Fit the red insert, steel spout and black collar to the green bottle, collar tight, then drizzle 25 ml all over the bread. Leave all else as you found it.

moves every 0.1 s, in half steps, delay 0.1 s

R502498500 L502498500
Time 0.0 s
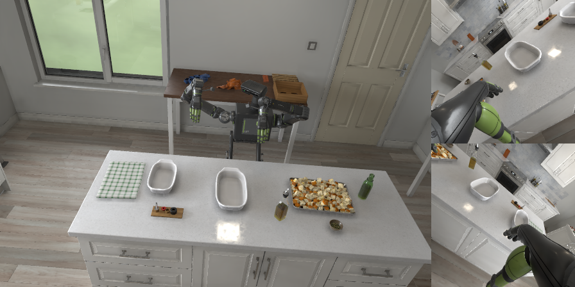C536 R487784721500600500497500400096t515488623i521606624m504606625r487607622l472604602e465788794 L586790681500600500504500600096t515512623i521394624m504394625r487393622l472396602e661766717

R502494500 L502496500
R502488500e500490500 L502488500e498490500
R504478500e498480500 L502478500e500478500
R504466500e498470498 L502468500e500466500
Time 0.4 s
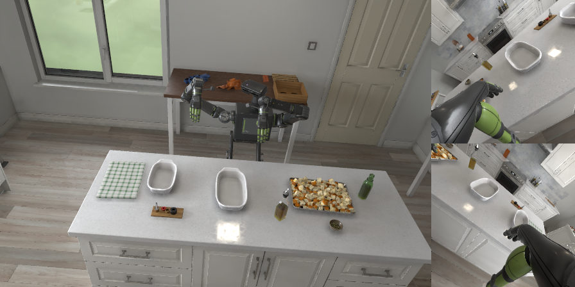C536 R487783721501600500497500400096t515488623i521606624m504606625r487607622l472604602e465787795 L586789681500600500504500600096t515512623i521394624m504394625r487393622l472396602e661765717

R502458500e500462498 L504460500e498460500
R502450500e502454500 L504450500e496456502
R502448500e504450502 L502448500e496456502
R502452500e502456500 L502454500e496458500
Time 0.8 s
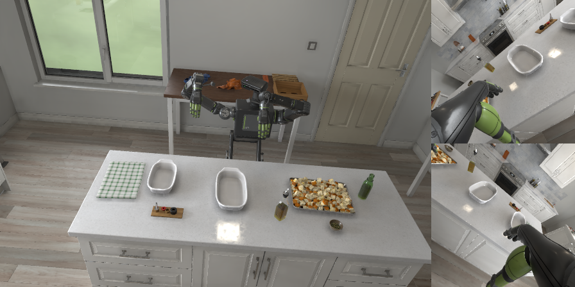C536 R487773721500600500497500400096t515488623i521606624m504606625r487607622l472604602e465779795 L586779680500600500504500600096t515512623i521394624m504394625r487393622l472396602e661757717

R502458500e500460498 L502458500e498460500
R502458498e500460500 L502458500e498460500
R502458500e498462500 L502460500e498460500
R502460500e498464498 L502462500e500460498
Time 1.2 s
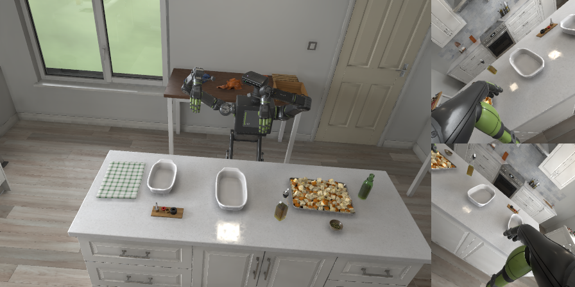C536 R487764721501600500497500400096t515488623i521606624m504606625r487607622l472604602e466769795 L586770681500600500504500600096t515512623i521394624m504394625r487393622l472396602e660748718

R504460500e498464498 L502460500e500460498
R504456500e500458500 L502456500e498458500
R502456502e500460500 L504458500e498458500
R502456502e500462500 L504458502e498458500
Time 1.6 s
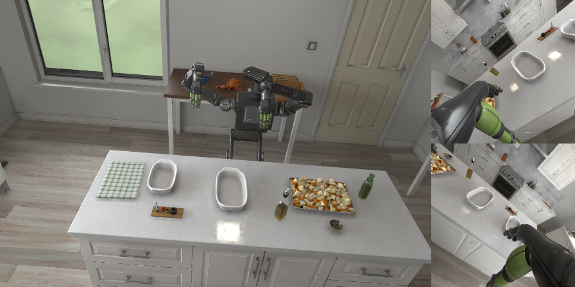C536 R487755721500600500497500400096t515488623i521606624m504606625r487607622l472604602e466760795 L586761680500600500504500600096t515512623i521394624m504394625r487393622l472396602e660739718

R502456500e500460500 L502456502e498458500
R502458500e498462500 L502458500e498458500
R502458500e498462500 L502458500e498458500
R504458502e498460498 L502458500e500458500
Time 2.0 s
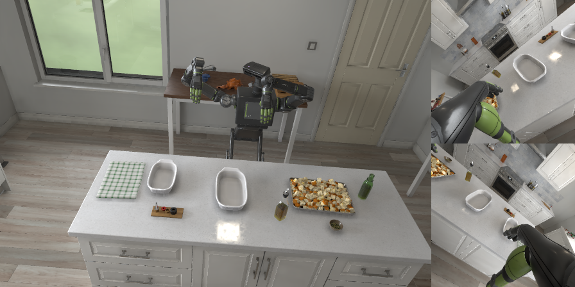C536 R487747721500600500497500400096t515488623i521606624m504606625r487607622l472604602e466752795 L586753680500600500504500600096t515512623i521394624m504394625r487393622l472396602e660730718

R504454502e500458500 L502456502e498458500
R502456502e500460500 L504458502e498460500
R502460500e498464500 L504460502e498460500
R502460502e498464498 L502460502e500460498
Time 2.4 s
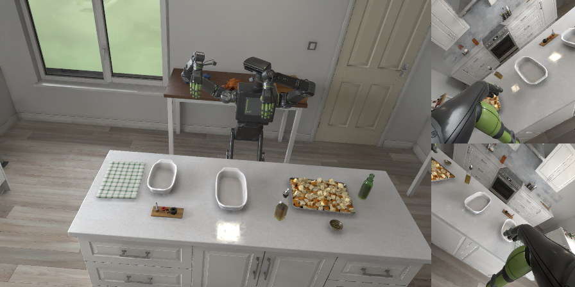C536 R487738721500600500497500400096t515488623i521606624m504606625r487607622l472604602e466743795 L586744680500600500504500600096t515512623i521394624m504394625r487393622l472396602e660721718

R502464502e494468498 L502464502e500460498
R504474502e494478496 L502476502e502468496
R504486502 L504486502e500482498
L504494502
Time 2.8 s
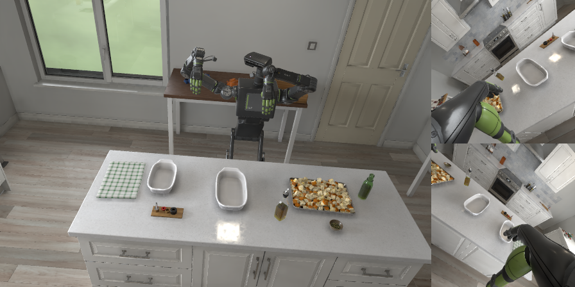C536 R487731721500600500497500400096t515488623i521606624m504606625r487607622l472604602e465736794 L586738680500600500504500600096t515512623i521394624m504394625r487393622l472396602e661713717

R502496502
hold
hold
L502498502
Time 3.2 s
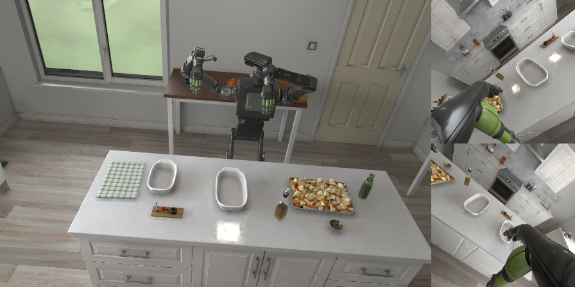C536 R487731721500600500497500400096t515488623i521606624m504606625r487607622l472604602e465735794 L586738680500600500504500600096t515512623i521394624m504394625r487393622l472396602e661713717

hold
Ri501500500r500492501l500499501
Ri502500500m501500500r500462496l502480507
Rm502500500r502438471l505448498
Rm502500500r502448450l507438471
Ri501500500r503475452l505460452
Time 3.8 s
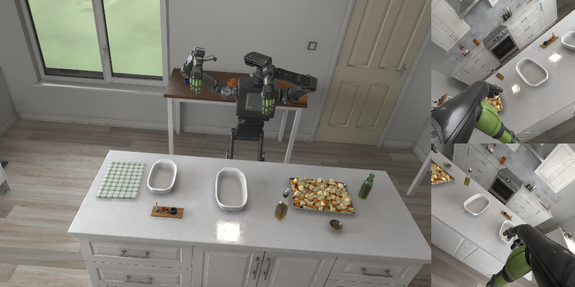C536 R487731721500600500497500400096t515488623i523605624m505606625r487565615l474578609e465735794 L586738680500600500504500600096t515512623i521394624m504394625r487393622l472396602e661713717

hold
Rl500501483
Rl501500498
Rr500501499l501500498 B500502500
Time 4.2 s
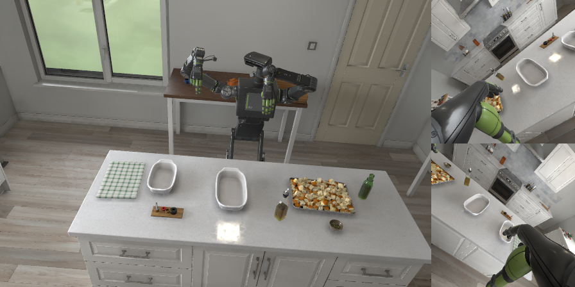C536 R487731721500600500497500400096t515488623i524605624m506606625r490540567l478539562e465735794 L586738680500600500504500600096t515512623i521394624m504394625r487393622l472396602e661713717

B501506500
B502513500
B502520500
B503527499
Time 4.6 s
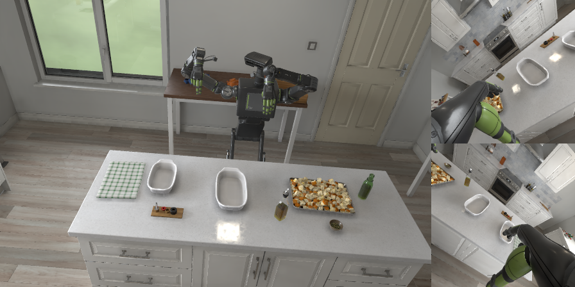C536 R489732721501600500497500400096t515488623i524605624m506606625r490540566l479539560e468735794 L588738680500600500504500600096t515512623i521394624m504394625r487393622l472396602e664713717

B504534499
B505540500
B505545500
B506550499
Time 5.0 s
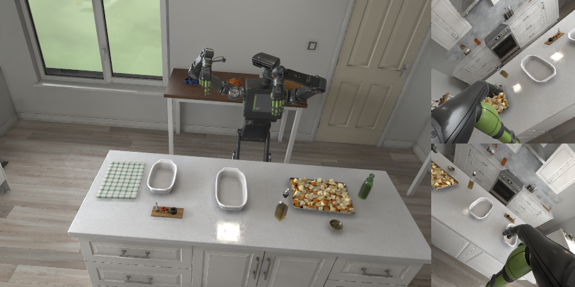C536 R504731719500600500497500400096t515488623i524605624m506606625r490540566l479539560e482735792 L603738678500600500504500600096t515512623i521394624m504394625r487393622l472396602e678713715

B507556499
B507560499
B507563499
B508566499
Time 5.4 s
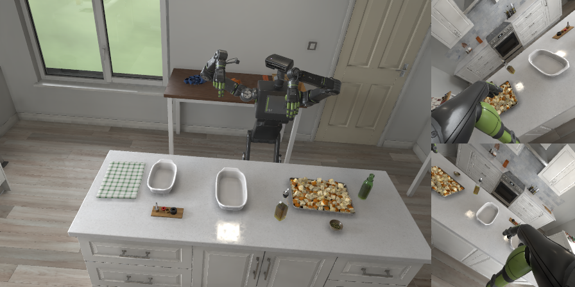C536 R526731715501600500496500400096t515488623i524605624m506606625r490540566l479539560e505735789 L625738674500600500505500600096t515512623i521394624m504394625r487393622l472396602e701713711

B509569499
B509571499
B508573499
B508572499
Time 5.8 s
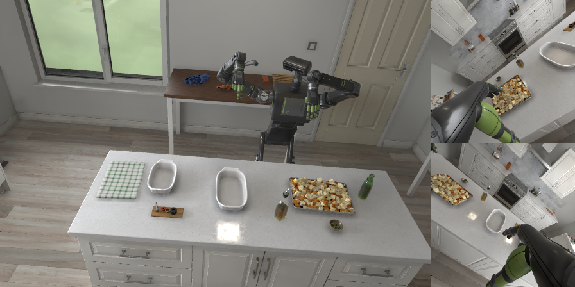C536 R556731711501600500496500400096t515488623i524605624m506606625r490540566l479539560e534735784 L654738669500600500505500600096t515512623i521394624m504394625r487393622l472396602e730713706

B509572499
B509572499
B508571499
B508568499
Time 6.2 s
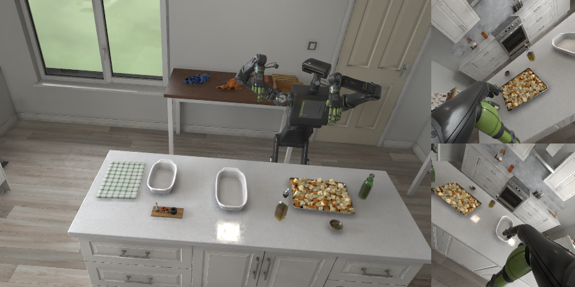C536 R587731706501600500496500400096t515488623i524605624m506606625r490540566l479539560e565735779 L685738664500600500505500600096t515512623i521394624m504394625r487393622l472396602e760713700

B508565499
B508562500
B507558500
B506553499
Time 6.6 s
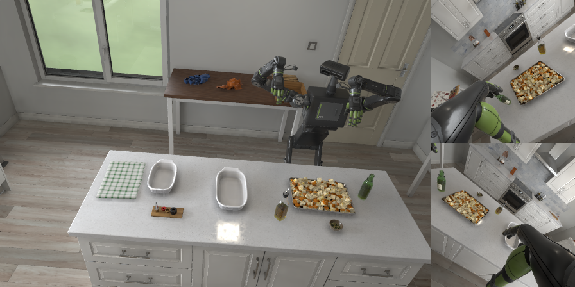C536 R615731701500600500496500400096t515488623i524605624m506606625r490540566l479539560e593735775 L713738660500600500505500600096t515512623i521394624m504394625r487393622l472396602e788713695

B506548499
B505542499
B504537500
B503530500
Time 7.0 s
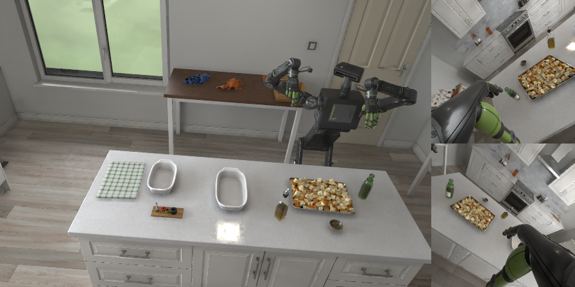C536 R636731698500600500495500400096t515488623i524605624m506606625r490540566l479539560e614735772 L734738656500600500506500600096t515512623i521394624m504394625r487393622l472396602e809713692

B503524500
B502517499
B501510499
hold
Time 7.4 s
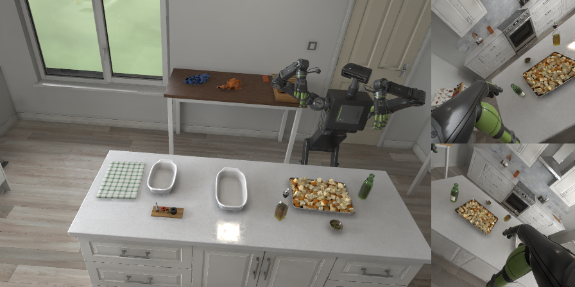C536 R647731696500600500495500400096t515488623i524605624m506606625r490540566l479539560e625735770 L745738654500600500506500600096t515512623i521394624m504394625r487393622l472396602e820713690

hold
hold
hold
hold
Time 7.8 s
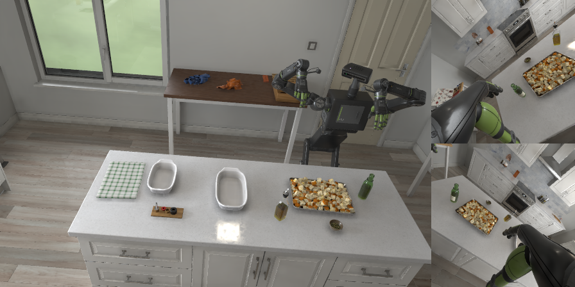C536 R646731697501600500495500400096t515488623i524605624m506606625r490540566l479539560e626735770 L745738654500600500506500600096t515512623i521394624m504394625r487393622l472396602e820713690

hold
hold
hold
hold
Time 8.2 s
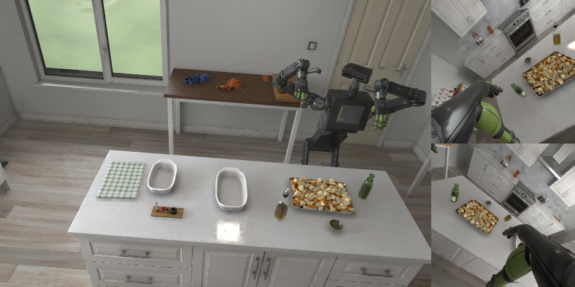C536 R647731696500600500495500400096t515488623i524605624m506606625r490540566l479539560e626735770 L746738654500600500506500600096t515512623i521394624m504394625r487393622l472396602e821713690

R510512492t500508501i500489501m500492500 L506508498500504510500t500496501i500505501m500505500r500505500l500503502
R519524479500498500500t500512501i500485501m500488500 L514518493501508522500
R529532471500496500500t500513501i500487500m500488500 L522528487501514534500t500496501m500505500r500505500l500503502
R533536467t500512500i500489500m500488500 L521534483502518542500t500494501i500503500m500500501r500502500
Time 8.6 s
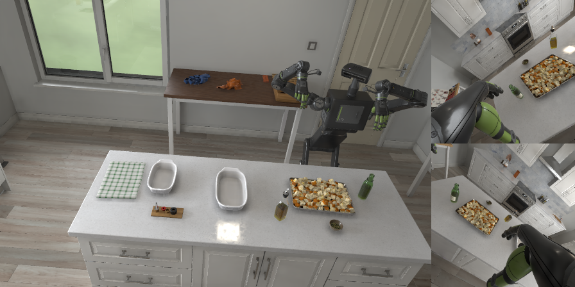C536 R648734694501600500496500400087t515495624i524595626m506599625r490540566l479539560e625736769 L745740653493600500509500600095t515509624i521399625m504398625r488397622l472398604e826716688

R534546461498496500500t500513500i500488500m500488500 L521542481502518546500t500499500i500501500m500501500
R534552457498494500500t500512500i500495500m500488500 L519542481502518546500i500499500
R534556455498494500500t500505500i500495500m500495500 L517542481504518548500
R534554457498496500500t500503500i500497500m500495500 L517542483504518548500
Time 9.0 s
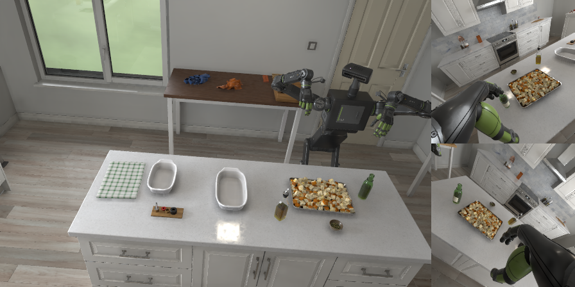C536 R655744685500600499499499400057t515511624i524581625m506584625r490540566l479539560e624737766 L749748649462592505521504598091t515506624i521400625m504400625r488399622l472399604e844733685

R536554457498496500500i500498500m500498500 L519542483502520546500e567592517
R538554456498494500500t501513499i500494500m500493499r500500498l500501498 L521544481502518548500e559590524
R538554454498494500500t500504500i500498500m500498500r500500499l500501500 L521546477502516548500
R536554453498496500500t501512498i499493499m500493498r500500498l500501498 L519552475504514550500
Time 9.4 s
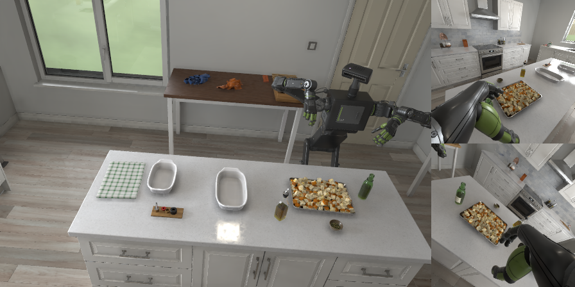C536 R662756675500600499503499400047t515516624i524578625m506578625r490541566l479539559e624735761 L751756645434574514532511594092t515507624i521399625m504400625r488399622l472399604e858753688

R536554455498496500500t499495500i500502500m500502500r500500501l500500501 L519556471504510550500
R536554455498494500500 L521560467504504550500
R536554455498494500500 L522568459504496548500
R536554455498496500500 L524574453506488546500
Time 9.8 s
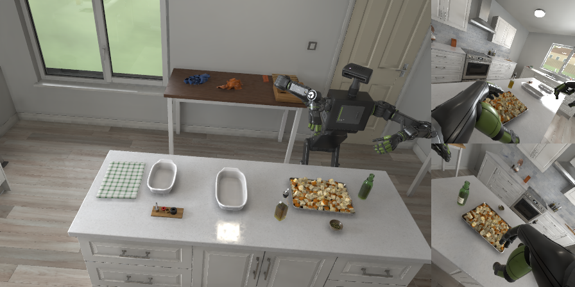C536 R670769664500600499506499400044t515518624i523577625m506577625r490540565l479539559e627729754 L754768638413545522534521592092t515507624i521399625m504400625r488399622l472399604e864774693

R536552455496496498500 L524578447510478540500
R534552455496496498500 L522578445513468531500
R532550457498496500500 L518570449515462523500
R530548459498496500500 L514560455515462515500e508466492
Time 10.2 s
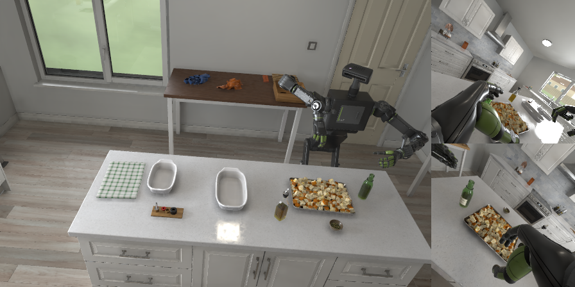C536 R677781654500600498510498400048t515516624i524578625m506578625r490541566l479539560e631723742 L759783626402517509513522597092t515507624i521399625m504400625r488399622l472399604e862794698

R532548459498494500500 L514562453517460513500
R532548457 L514572447516456511500
R528546461498496500500 L500582452514464509500
R525536469 L481584465510476506500
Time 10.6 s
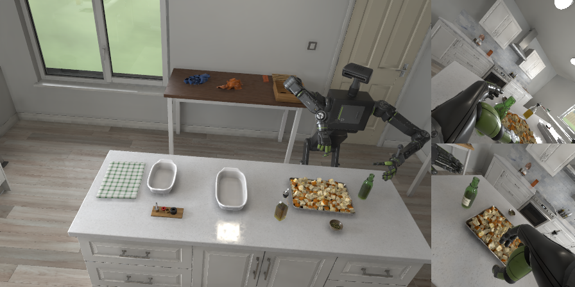C536 R684792645500600498513498401048t515516624i524578625m506578625r490541566l479539560e638719728 L761797614402506481482510598092t515507624i521399625m504400625r488399622l472399604e862788695

R519528475496498498500e512514461 L471570481504488502500
R517524479e501526464 L476548491
R512514488498498500500e497524474 L486522497
R506504496 L494506500
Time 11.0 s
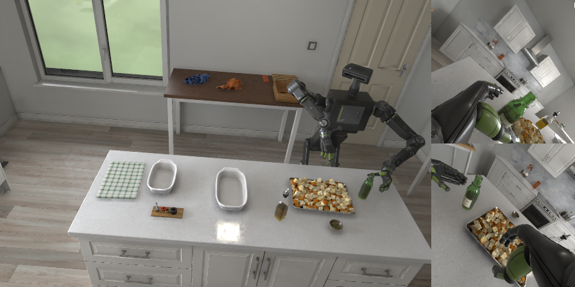C536 R689800638501600497515497401048t515516624i524578625m506578625r490541566l479539560e640722719 L757813608405505471471505596092t515507624i521399625m504400625r488399622l472399604e853796691

hold
L502498504
hold
hold
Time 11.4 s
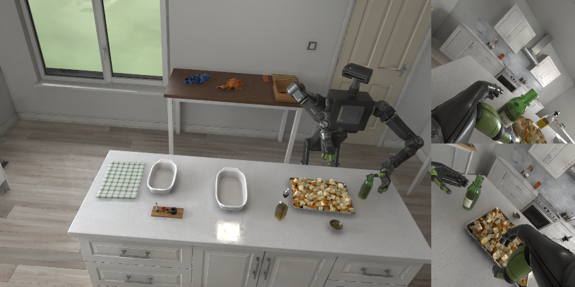C536 R689800637500600496516496401048t515516624i524578625m506578625r490541566l479539560e640723718 L756814608405505471471505596092t515507624i521399625m504400625r488399622l472399604e852797691

L500496502
R500496502
L502494504
L502496504
hold
